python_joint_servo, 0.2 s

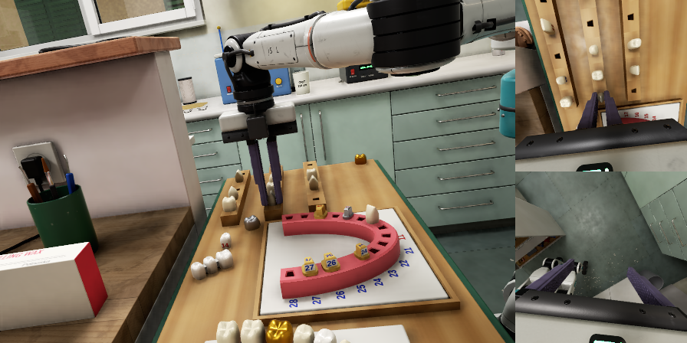R joints 148 62 -127 98 -64 102 -150, 407 -375 261, 0 0 -100, 0 -100 0, 128. L joints 66 87 -66 98 89 -90 -36, 381 514 54, 0 0 -100, -73 -68 0, 16. Torso joints 354. Base. Camera -113 957 322, 72 -62 -31, -68 -72 -16
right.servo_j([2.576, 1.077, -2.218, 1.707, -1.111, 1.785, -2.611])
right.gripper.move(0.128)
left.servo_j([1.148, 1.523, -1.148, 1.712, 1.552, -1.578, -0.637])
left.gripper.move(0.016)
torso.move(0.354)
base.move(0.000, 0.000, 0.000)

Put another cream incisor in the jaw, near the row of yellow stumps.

left.servo_j([1.165, 1.522, -1.128, 1.713, 1.558, -1.614, -0.636])
left.gripper.move(0.007)
